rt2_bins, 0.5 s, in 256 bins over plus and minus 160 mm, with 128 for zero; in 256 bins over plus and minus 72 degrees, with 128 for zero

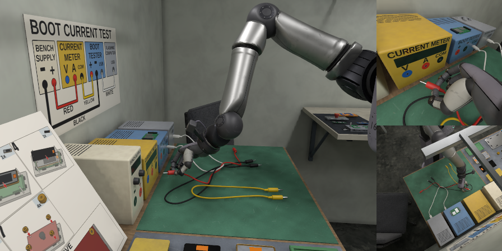R 539 -197 868, 55 29 -79, 31 -94 -13, 2, tips 15 28 91, 16 46 92, 6 38 52, -9 36 46. Base. Camera 557 522 1200, -8 -96 -26, -100 8 -1

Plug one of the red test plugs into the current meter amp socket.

0 136 116 123 131 134 82 255 129 131 126 129 126 125 128 128 129 128 128 128 128 128 128
